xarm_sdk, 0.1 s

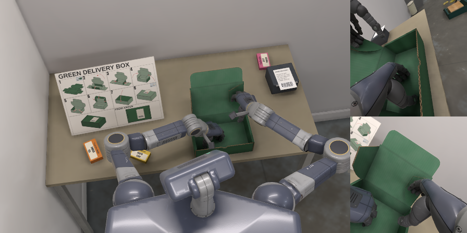R 602 -135 952, 16 20 -97, 95 22 20, 79, tips 15 0 124, 22 95 125, 4 93 125, -12 94 121, -28 94 107. L 515 -35 821, -6 8 -100, -59 80 10, 56, tips 15 -13 124, 21 -87 126, 4 -82 126, -13 -81 122, -27 -83 110. Base. Camera -439 0 2539, 53 6 -84, 5 -100 -5
right.set_servo_cartesian([601.9, -135.1, 952.2, 168.4, -8.9, 104.8])
right.set_gripper_position(696)
right.move_thumb(14.8, 0.5, 124.3)
right.move_index(22.1, 95.0, 125.3)
right.move_middle(3.9, 93.2, 125.5)
right.move_ring(-12.1, 93.8, 121.2)
right.move_little(-27.8, 94.2, 107.4)
left.set_servo_cartesian([514.9, -35.5, 821.2, 174.5, -0.2, -143.9])
left.set_gripper_position(499)
left.move_thumb(15.2, -13.4, 124.2)
left.move_index(20.9, -87.5, 125.6)
left.move_middle(4.5, -82.0, 125.6)
left.move_ring(-12.6, -81.0, 121.9)
left.move_little(-27.0, -83.3, 109.5)
base.move(0.0, 0.0, 0.0)

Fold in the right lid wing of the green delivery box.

right.set_servo_cartesian([553.0, -149.3, 961.6, 168.4, -8.9, 104.8])
right.set_gripper_position(699)
right.move_thumb(15.4, -0.2, 124.2)
right.move_index(22.0, 95.2, 124.5)
right.move_middle(4.0, 93.9, 125.4)
right.move_ring(-12.1, 93.9, 121.2)
right.move_little(-27.7, 94.5, 107.2)
left.set_servo_cartesian([512.4, -33.0, 809.5, 172.1, 0.0, -143.9])
left.set_gripper_position(521)
left.move_thumb(15.3, -13.7, 124.2)
left.move_index(21.9, -88.4, 125.6)
left.move_middle(4.6, -85.7, 126.4)
left.move_ring(-12.6, -80.8, 121.9)
left.move_little(-27.3, -83.6, 109.6)
base.move(0.1, 0.0, 0.0)
